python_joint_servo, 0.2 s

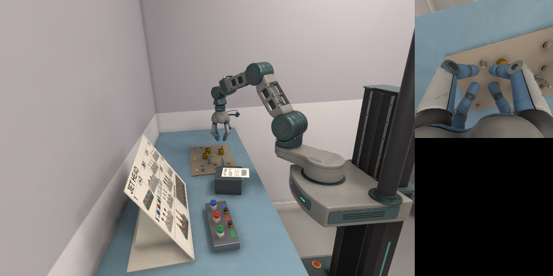R joints 58 -5 30 89 -1 61 -86, 405 -485 96, 0 1 -100, 84 54 0, 32, tips 0 -25 157, 26 0 158, 0 26 158, -26 0 157. Torso joints 594. Base. Camera 521 764 568, -2 -94 -35, -100 5 -6
arm.servo_j([1.013, -0.081, 0.529, 1.545, -0.009, 1.072, -1.500])
arm.gripper.move(0.032)
arm.move_thumb(0.000, -0.025, 0.157)
arm.move_index(0.026, 0.000, 0.158)
arm.move_middle(0.000, 0.026, 0.158)
arm.move_ring(-0.026, 0.000, 0.157)
torso.move(0.594)
base.move(0.000, 0.000, 0.000)

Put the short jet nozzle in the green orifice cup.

arm.servo_j([1.014, -0.080, 0.574, 1.588, -0.007, 0.983, -1.503])
arm.move_thumb(0.000, -0.026, 0.157)
